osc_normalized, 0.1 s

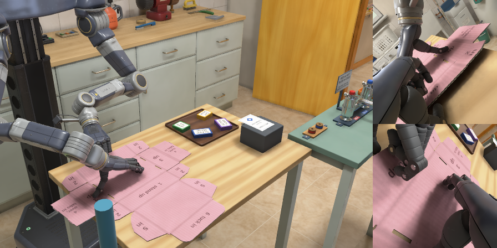R 554 -143 -4, 7 2 -100, 0 100 2, 96, tips 16 -37 105, 22 130 106, 4 131 108, -13 131 105, -30 124 84. L 439 -122 12, 34 -16 -93, -84 39 -37, 25, tips 16 -19 106, 16 -75 107, 6 -44 75, -10 -40 66, -21 -39 59. Base. Camera 1304 -756 741, -53 70 -48, 79 61 1

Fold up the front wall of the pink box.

[0.000, 0.000, 0.000, 0.000, 0.000, 0.000, -1.00, -0.008, -0.002, 0.000, 0.000, 0.000, 0.000, 0.000, 0.000, 0.000, 0.000, 0.000, 0.000, 0.000, 0.000, 0.000, 0.059, -0.002, 0.023, 0.009, 0.010, 0.000, 0.46, 0.000, 0.000, 0.000, 0.000, 0.000, 0.000, 0.000, 0.000, 0.000, 0.000, 0.000, 0.000, 0.000, 0.000, 0.000, 0.000, 0.000, 0.000]
